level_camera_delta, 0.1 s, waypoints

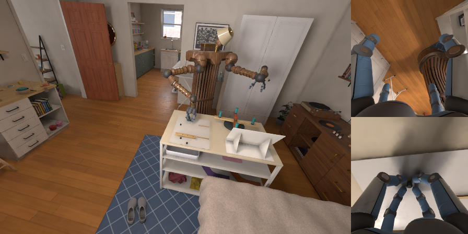R 238 964 1502, 0 100 0, 46 0 -89, 30, tips 0 -25 179, 25 0 179, 0 25 179, -25 0 179. L 1243 710 2050, 0 100 0, 6 0 -100, 195, tips 0 110 179, 110 0 179, 0 -110 179, -110 0 179. Base. Camera 1790, 3 53 85, 100 -6 0

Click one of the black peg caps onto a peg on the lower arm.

R500500500499500500489t500507500i495500500m500494500r505500500 L500500500 B500500500
